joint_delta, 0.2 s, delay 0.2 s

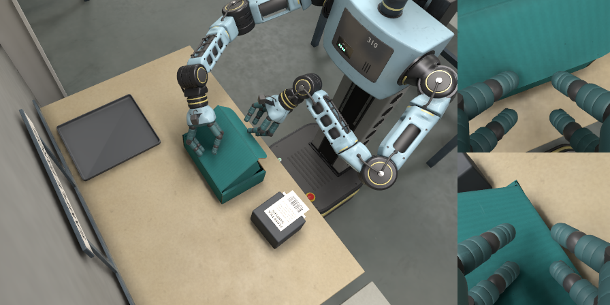R joints 66 27 -61 68 94 -62 66, 620 -42 135, 20 68 -71, 82 -51 -26, 27, tips 19 -22 131, 19 21 131, -19 22 131, -19 -21 131. L joints 55 21 -72 120 28 -91 149, 452 -37 131, 57 -25 -78, -40 -92 0, 25, tips 19 22 131, 19 -20 130, -19 -22 131, -19 22 131. Torso joints 674. Base. Camera 923 434 1133, -31 -38 -87, -83 56 5

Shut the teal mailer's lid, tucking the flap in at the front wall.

R496504499507499502502501t500499501i500500500m500500500r500497501 L494511485454472571489505t500500500i500496501m500500500r500500500 T501 B500500500
